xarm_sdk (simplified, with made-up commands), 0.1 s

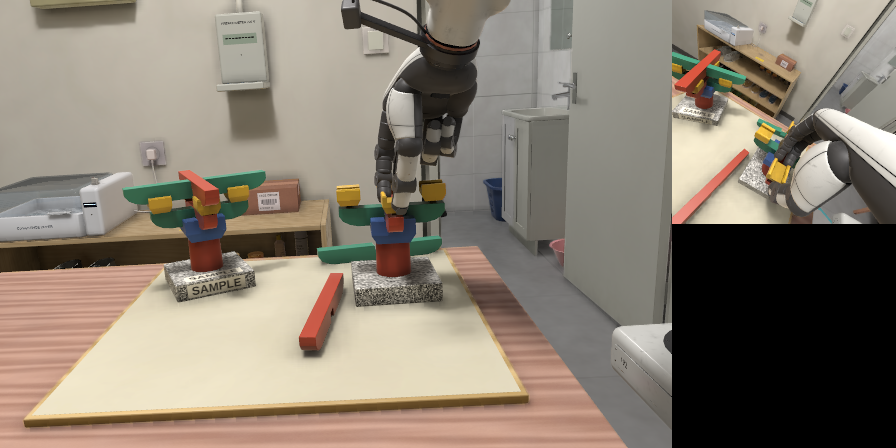R 536 18 165, 17 0 -99, 4 -100 1, 34, tips 20 36 176, 34 93 178, 9 91 178, -15 61 80, -31 59 72. Base. Camera 611 768 324, 1 -97 -25, -100 1 -6
arm.set_servo_cartesian([536.0, 18.0, 165.4, 179.7, -9.6, 2.1])
arm.set_gripper_position(213)
arm.move_thumb(20.5, 36.4, 176.4)
arm.move_index(33.6, 92.6, 177.7)
arm.move_middle(9.4, 91.1, 178.2)
arm.move_ring(-14.8, 60.9, 79.6)
arm.move_little(-31.2, 59.3, 72.3)
base.move(0.0, 0.0, 0.0)

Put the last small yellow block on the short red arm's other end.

arm.set_servo_cartesian([536.0, 15.2, 175.0, 179.7, -9.5, 2.4])
arm.set_gripper_position(267)
arm.move_thumb(20.5, 33.5, 176.4)
arm.move_index(33.6, 97.1, 177.7)
arm.move_middle(9.4, 98.6, 178.2)
arm.move_ring(-14.3, 56.9, 84.1)
arm.move_little(-30.2, 56.3, 76.3)
base.move(-0.1, 0.0, 0.0)
